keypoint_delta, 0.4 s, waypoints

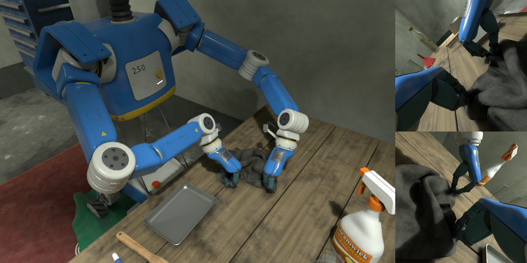R 70 669 630, 1 100 1, 74 0 -68, 0, tips 15 32 124, 21 46 124, 4 46 124. L 200 668 606, 0 100 -1, 54 1 84, 0, tips 15 -37 125, 21 -52 125, 4 -51 125. Base. Camera 685, -4 58 81, 100 6 0

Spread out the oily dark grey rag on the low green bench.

R503483497499501499499501499t505542479i496475485m502488492 L504485502499500501499500501t506458477i498527485m501514492
